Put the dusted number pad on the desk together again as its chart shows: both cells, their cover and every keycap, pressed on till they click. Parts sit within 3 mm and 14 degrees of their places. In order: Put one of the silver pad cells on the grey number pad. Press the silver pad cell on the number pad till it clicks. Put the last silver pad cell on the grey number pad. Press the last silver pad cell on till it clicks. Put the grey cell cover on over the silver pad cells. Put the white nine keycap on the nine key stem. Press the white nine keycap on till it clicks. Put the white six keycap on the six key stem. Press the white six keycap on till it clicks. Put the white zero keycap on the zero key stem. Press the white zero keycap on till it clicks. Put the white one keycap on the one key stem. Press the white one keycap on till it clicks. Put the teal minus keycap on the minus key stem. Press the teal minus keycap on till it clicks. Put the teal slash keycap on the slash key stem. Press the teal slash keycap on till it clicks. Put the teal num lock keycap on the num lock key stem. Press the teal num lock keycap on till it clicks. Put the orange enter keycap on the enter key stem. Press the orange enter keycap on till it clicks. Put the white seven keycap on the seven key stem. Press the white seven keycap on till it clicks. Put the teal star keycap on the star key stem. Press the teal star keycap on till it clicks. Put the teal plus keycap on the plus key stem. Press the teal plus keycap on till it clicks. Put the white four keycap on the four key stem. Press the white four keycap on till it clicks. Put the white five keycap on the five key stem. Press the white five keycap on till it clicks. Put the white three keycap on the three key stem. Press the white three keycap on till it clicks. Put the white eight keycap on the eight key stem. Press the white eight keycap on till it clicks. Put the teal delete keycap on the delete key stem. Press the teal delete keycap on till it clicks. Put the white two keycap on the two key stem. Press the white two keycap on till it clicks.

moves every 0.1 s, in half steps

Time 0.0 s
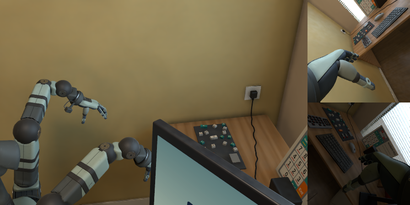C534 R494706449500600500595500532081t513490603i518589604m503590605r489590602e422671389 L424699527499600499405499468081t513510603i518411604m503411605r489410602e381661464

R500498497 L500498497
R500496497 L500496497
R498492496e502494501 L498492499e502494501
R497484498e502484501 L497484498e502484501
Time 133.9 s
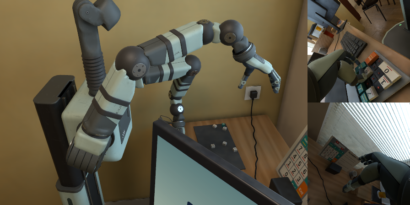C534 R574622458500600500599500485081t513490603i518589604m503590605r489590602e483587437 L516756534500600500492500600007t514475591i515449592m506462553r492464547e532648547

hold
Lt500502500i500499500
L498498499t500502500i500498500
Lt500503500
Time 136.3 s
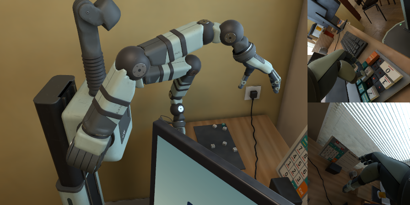C534 R575622458500600500599500485081t513490603i518589604m503590605r489590602e483587437 L517756533500600500492500600000t514467590i516457591m505464562r492466555e532648547

Lt501495497i501506497m500500497r500500497
Lt501493497i501506497
L498504499t501494497m500500497r500500498
L498510499m500500497r500500498
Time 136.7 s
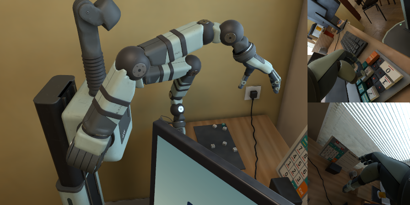C534 R575622458500600500599500485081t513490603i518589604m503590605r489590602e483587437 L517756533500600500492500600000t515466590i517458590m505464559r492466552e532648547

L497514501r500500498
L497516501m500500497r500500498
L497514501r500500498
L497514501m500500498r500500498
Lm500499498r500499498
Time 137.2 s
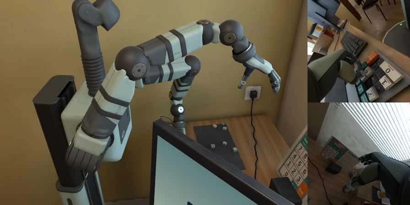C534 R574622458500600500599500485081t513490603i518589604m503590605r489590602e483587437 L517757533500600500492500600000t515467589i518459589m505463554r492466549e532649547

hold
L497510501r500499499
L495498502
L498484504500500500500m500499499r500499499
L510478503500496500500t500499499i499500499m500500502r500500501
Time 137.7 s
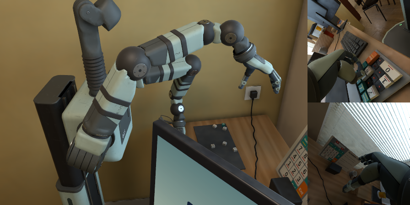C534 R575622458500600500599500485081t513490603i518589604m503590605r489590602e483587437 L517755534500600500492500600000t515466590i517459590m505462553r492464547e532647547

L529476499500490500500t500506501i499492501m500501506r500501504
L557480496500484500500t500511501i498486501m500500506r500500506
L586484497498482499500i498487501m500500505r500501505
L612492498500482500500m500500504r500501504
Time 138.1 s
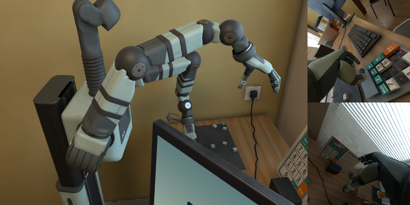C534 R574621458500600500599500485081t513490603i518589604m503590605r489590602e483587437 L531752534500600500481500598010t514476591i515445591m505463560r492466554e532642547

L629496500500484500500
L637496497
L637498497
L634500498
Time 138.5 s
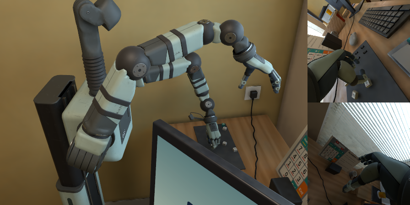C534 R575622458500600500599500485081t513490603i518589604m503590605r489590602e483587437 L560752535499600500476500597012t514477591i515443591m505463562r492466555e532644547

L630504498e492574525
L614508497e485590531
L595512501e476604526
L568512502
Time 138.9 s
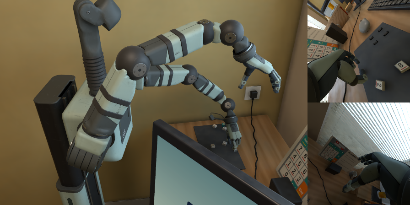C534 R575622458500600500599500485081t513490603i518589604m503590605r489590602e482587437 L583755535499600500476500597012t514477591i515443591m505463562r492466555e529662552

L542510505
L519504502
L504500500501498498500
hold
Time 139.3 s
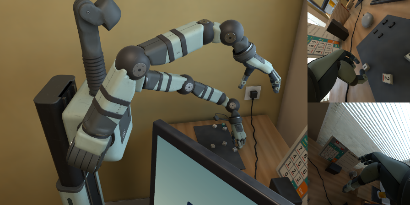C534 R575622458500600500599500485081t513490603i518589604m503590605r489590602e482587437 L588756536499600500475500597012t514477591i515443591m505463562r492466555e526674552

hold
L495496497
hold
L495502496501502498500
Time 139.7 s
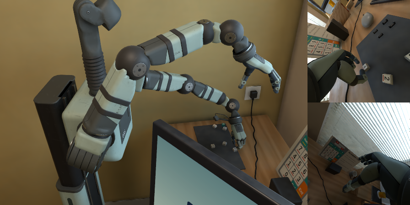C534 R575622458500600500599500485081t513490603i518589604m503590605r489590602e482587437 L588756536500600500475500597012t514477591i515443591m505463562r492466555e526673552

L493510492
L493518492501504498500
L494518495
L494516499500500500500
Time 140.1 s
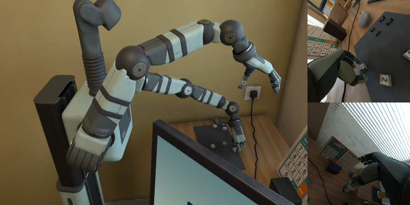C534 R575622458500600500599500485081t513490603i518589604m503590605r489590602e482587437 L587760535500600500477500597012t514477591i515443591m505463562r492466555e524678550

L494508499
L495504497t500496500i500503500
Lt500495500i500505500
hold
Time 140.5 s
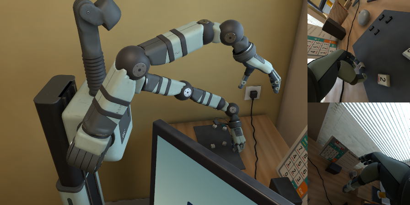C534 R575622458500600500599500485081t513490603i518589604m503590605r489590602e482587437 L587761535500600500477500597008t514475591i515446592m505463562r492466555e524680550

Li500505500
Lt500502499i500501499
Lt500499498i500503498m500500499r500500499
Lt501496497i501505497m500500497r500500497
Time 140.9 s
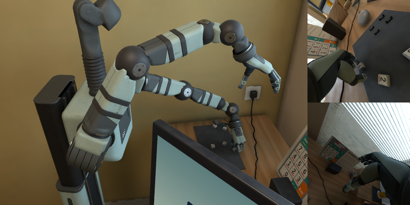C534 R575622458500600500599500485081t513490603i518589604m503590605r489590602e482587437 L587761535500600500477500597007t514475590i515448591m505463562r492466555e524680550

Lt501495498
L495490497t501494498i501506498m500500497r500500498
L495480497m500500497r500500498
L494470495501498498500r500500498
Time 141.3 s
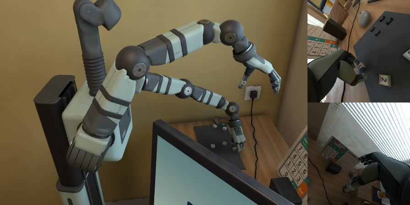C534 R575622458500600500599500485081t513490603i518589604m503590605r489590602e482587437 L587759535500600500476500597006t515474590i515448591m505463557r492466551e524678550

L487464494498490499500t500493497m500500497r500500498
L479460499497482501500i501506497r500500498
L467464504499470502500
L459468507499458502500m500500498r500499498
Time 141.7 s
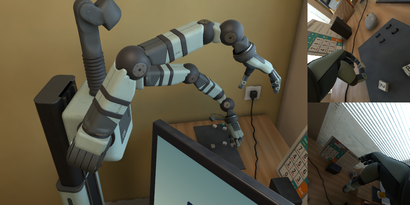C534 R575622458500600500599500485081t513490603i518589604m503590605r489590602e482587437 L583752535500600500460500592006t514474590i515448591m505463555r492466549e530659551

L448478511499446502500e517406470
L438488514499432502500e509422467
L430496517500420500500m500499499r500499499
L421500517500412500500
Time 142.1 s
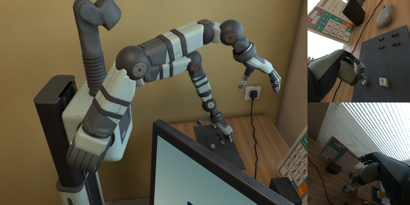C534 R575622458500600500599500485081t513490603i518589604m503590605r489590602e482587437 L572750538500600500425501566006t514474590i515448591m505463553r492465548e532641546

L417500516500408500500
L415500515499406502500e495470496
L420500515499410502500e501480480
L430500513500422500500
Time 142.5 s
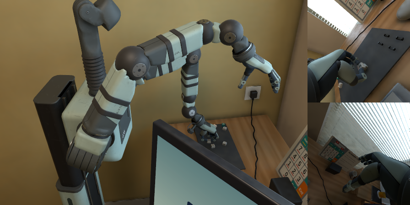C534 R574622458500600500599500485081t513490603i518589604m503590605r489590602e483587437 L553750541500600499400500499006t514474590i515449591m505462553r492464547e531633545

L440500509500434500500
L445500509500438500500
L446500510500438500500
L446500510500438500500e511538481
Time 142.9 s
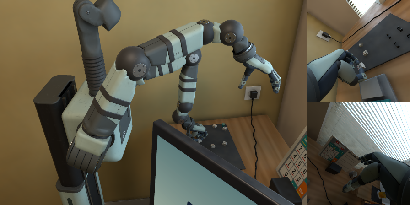C534 R575622458500600500599500485081t513490603i518589604m503590605r489590602e483587437 L542750543500600499410500455006t514474590i515449591m505462553r492464547e531635545

L446500510499438502500
L440502509499430502500
L434502513502422501500
L429502515502416501500
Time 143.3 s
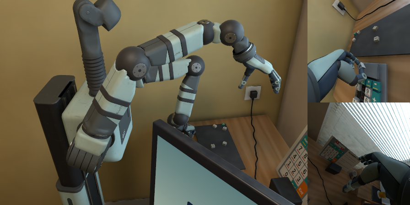C534 R575622458500600500599500485081t513490603i518589604m503590605r489590602e483587437 L531750545500600499438499422006t514474590i515449591m505462553r492464547e534644537

L423504516500412500500
L426506516500416500500
L436506514502426501500
L454506509502444501500
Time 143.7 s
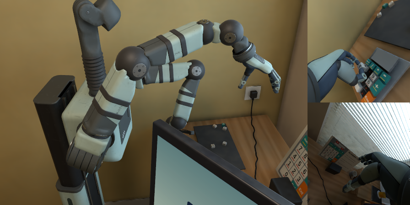C534 R575622458500600500599500485081t513490603i518589604m503590605r489590602e483587437 L516751548500600500497500400006t514474590i515449591m505462553r492464547e534648536

L469508505500464500500t502493498r500499499
L481506502500480500500
hold
hold
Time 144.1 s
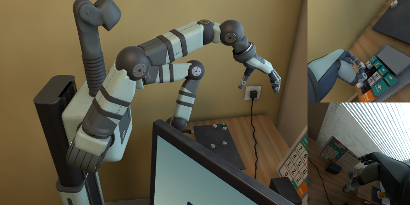C534 R575622458500600500599500485081t513490603i518589604m503590605r489590602e483587437 L513753549500600500509500400006t515474591i515449591m505462553r492463546e534650538

L495508497
L493516497
L493518497
L496514498
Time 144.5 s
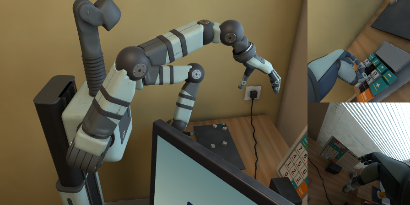C534 R575622458500600500599500485081t513490603i518589604m503590605r489590602e483587437 L512755548500600500509500400006t515474591i515449591m505462553r492463546e534652537

L498510499
L498506499t500495497i501504498
Lt500498499i500502499
Lt500501500i500499500
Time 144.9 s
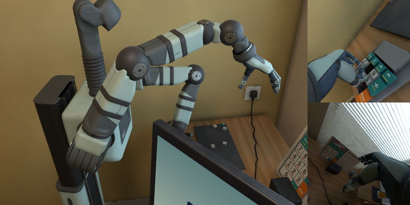C534 R575622458500600500599500485081t513490603i518589604m503590605r489590602e483587437 L512757549500600500509500400007t515474591i515448591m505462553r492463546e534654537

hold
Lt500502500i500499500
Li500499500
L499498497t500502500i500499500
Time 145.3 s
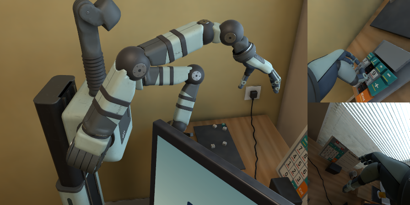C534 R575622458500600500599500485081t513490603i518589604m503590605r489590602e483587437 L512757549500600500509500400008t516475590i515447591m505462553r492463546e534654537

L501490498t500502501
L500484500t499499500i500502500m500501509r500503509
L499486502t499495500i500505500
hold
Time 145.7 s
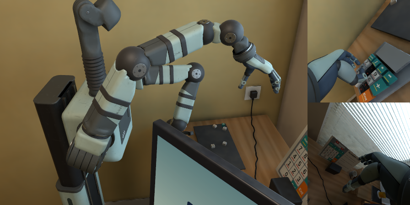C534 R575622458500600500599500485081t513490603i518589604m503590605r489590602e483587437 L512755549500600500509500400004t515473591i515450592m505463561r492467554e534652537

Lt500496500i501505500m500500503
Li501505500
Lt500498500i501505500
Lt500497500i501505500
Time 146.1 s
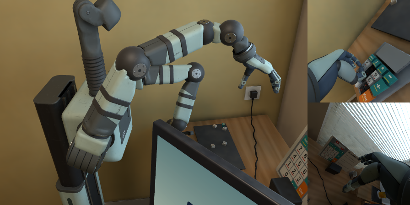C534 R575622458500600500599500485081t513490603i518589604m503590605r489590602e483587437 L512755549500600500509500400000t515470591i516455592m505464563r492466555e534652537

Lt500496500i500503500
Lt500496500
L499504497t500495500
L499512497t500499499i500501499
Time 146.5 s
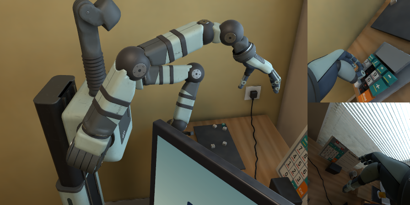C534 R575622458500600500599500485081t513490603i518589604m503590605r489590602e483587437 L512755549500600500509500400000t514466591i516457592m505464563r492466555e534652537

L496516498t500498498i500503498m500500498r500500499
L496518498t501496497i501505497m500500497r500500498
L496518498t501494497i501507497r500500497
Lt501494498i501506498m500500497
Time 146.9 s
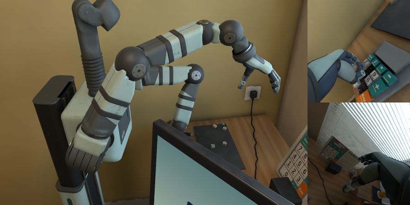C534 R574622458500600500599500485081t513490603i518589604m503590605r489590602e483587437 L512756549500600501509501400000t515467589i517458589m505463560r492466553e534653537

L499514497r500500498
Lm500500497r500500498
L499512497
L499504497m500500497r500500498
L499494497
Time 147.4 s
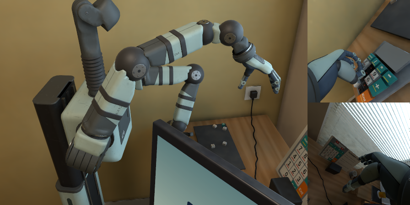C534 R574622458500600500599500485081t513490603i518589604m503590605r489590602e483587437 L512756549500600501509501400000t515466589i518459590m505463556r492466550e534653537

L509484500t500498499i499501499m500500501r500499500
L523476507t500506502i498493501m500500505r500500503e498472523
L545476517t499511502i497486501m500500505r500501505
L566482525i498487501m500500505r500500505
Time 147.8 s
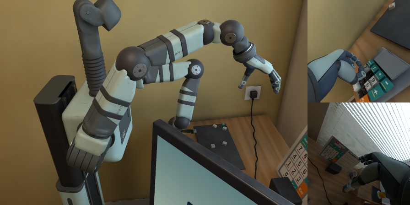C534 R575622458500600500599500485081t513490603i518589604m503590605r489590602e483587437 L515753550500600500509500400000t515469590i517455591m505464558r492466552e534648541

L590488534i498492500
L604494539500502500500t500502499i499497500
L612496540500506500500
L613496541501512498500
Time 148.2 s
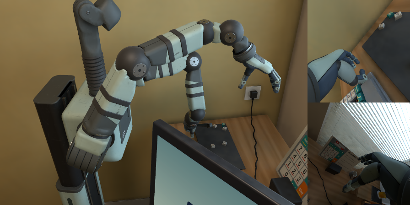C534 R575622458500600500599500485081t513490603i518589604m503590605r489590602e483587437 L538752559500600500508500400011t514477591i515444591m505464562r492466556e532642546

L613496541501524498500t500501500
L611496542501538498500
L611500542501552498500
L609502541501562498500
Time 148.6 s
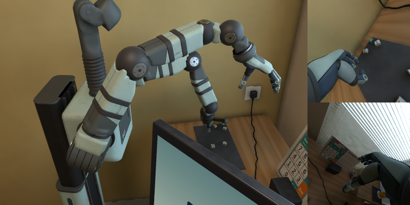C534 R575622458500600500599500485081t513490603i518589604m503590605r489590602e483587437 L561752568500600499483500401011t514478591i514444591m505464562r492466556e532642547

L596508535503560499500
L579510529503552499500
L555514520501538498500
L532512511501524498500
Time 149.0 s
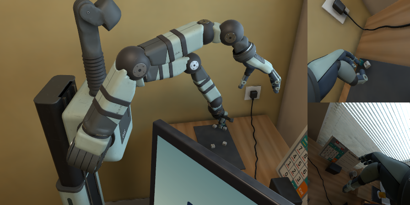C534 R575622458500600500599500485081t513490603i518589604m503590605r489590602e483587437 L578754575500600500451500413011t514478591i514444591m505464562r492466556e532646548

L513508504500512500500
hold
hold
hold
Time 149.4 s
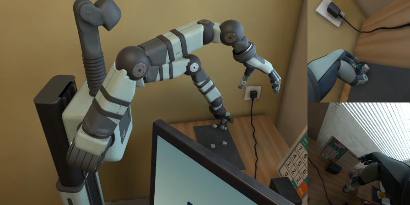C534 R575622458500600500599500485081t513490603i518589604m503590605r489590602e482587437 L581756576500600500444500417011t514478591i514444591m505464562r492466556e532648549

L498506499499502497500
L500516500
L499522502
L498520499
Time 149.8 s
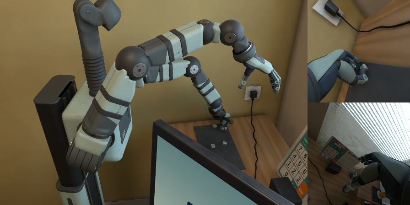C534 R575622458500600500599500485081t513490603i518589604m503590605r489590602e483587437 L581758577501600500443500418011t514478591i514444591m505464562r492466556e532651548

L498512499
L499506497t500498500i500501500
L499502497t500495500i500505500
hold
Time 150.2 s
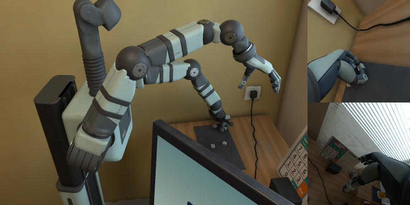C534 R575622458500600500599500485081t513490603i518589604m503590605r489590602e482587437 L581761577501600500443500418009t514476591i515445591m505464562r492466556e532653548

Li500505500
Lt500502500i500501500
Lt501500498i501502498m500500499r500500499
Lt501496497i501504497m500500497r500500497
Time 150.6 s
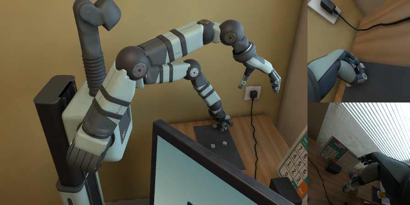C534 R575622458500600500599500485081t513490603i518589604m503590605r489590602e483587437 L581761577501600500443500418007t514475591i515448591m505464562r492466555e532653548

Lt501494497i501505497
L498496499t500495498i500505498m500500497r500500498
L498486499t501494498i501506498m500500497r500500498
L496474500500498500500t500494498r500500498
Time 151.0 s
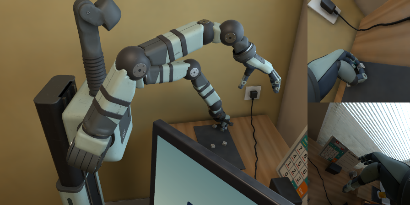C534 R575622458500600500599500485081t513490603i518589604m503590605r489590602e483587437 L581761577501600500443500418006t515475590i515449591m506464558r492466553e532652548

L487462496500490500500m500500497r500500498
L474458490500480500500
L459460480500464500500t501493497m500500498r500500498
L441466471499446502500
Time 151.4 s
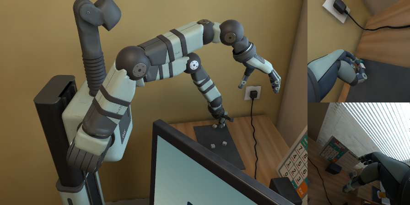C534 R575622458500600500599500485081t513490603i518589604m503590605r489590602e482587437 L577753575501600500456500410006t514475590i515449591m506463555r492466550e532645548

L422480463499428502500m500499498r500499498
L410492457499416502500
L400500454499410502500
L400502454500408500500i501506497r500499499
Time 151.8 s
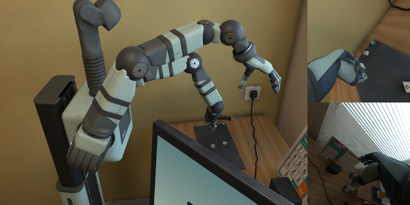C534 R575622458500600500599500485081t513490603i518589604m503590605r489590602e483587437 L562750567501600499503499400006t515475590i515449591m506463553r492465548e532644545

L397502455499406502500
L396502452499406502500
L398500453497406501500e490508526
L398502453497406501500
